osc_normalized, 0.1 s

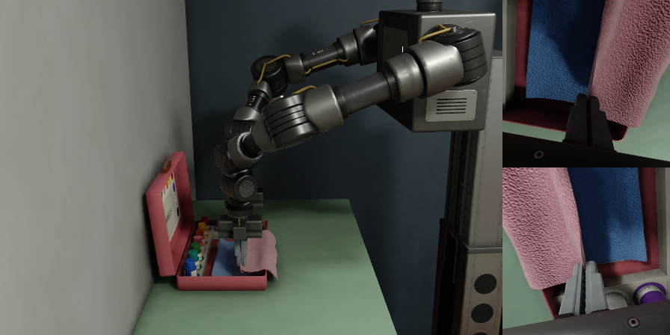R 525 -94 59, -1 1 -100, 100 -7 -1, 2. L 541 114 60, 0 0 -100, -100 8 0, 2. Camera 546 1438 723, -3 -95 -30, -100 4 -2

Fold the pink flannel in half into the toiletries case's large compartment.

[0.038, 0.000, -0.025, 0.000, 0.000, 0.000, 0.95, 0.039, -0.001, -0.027, 0.000, 0.000, 0.000, 1.00]
